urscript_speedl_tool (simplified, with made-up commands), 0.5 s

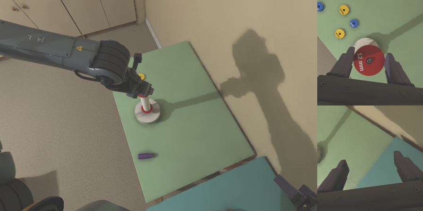R 442 539 -74, -1 80 60, 91 25 -33, 94. L -64 538 287, 17 92 36, 91 0 -42, 63. Base. Head 19 69. Camera 855, 0 93 36, 100 0 0

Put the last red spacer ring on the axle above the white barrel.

right: speedl(in_tool([0.000, 0.000, 0.000, 0.00, 0.00, 0.00]), a=5)
right: rq_move(0)
left: speedl(in_tool([-0.005, 0.000, 0.013, 0.01, 0.02, 0.00]), a=5)
left: rq_move(42)
set_base([0.000, 0.000, 0.000])
set_head([0.00, 0.00])
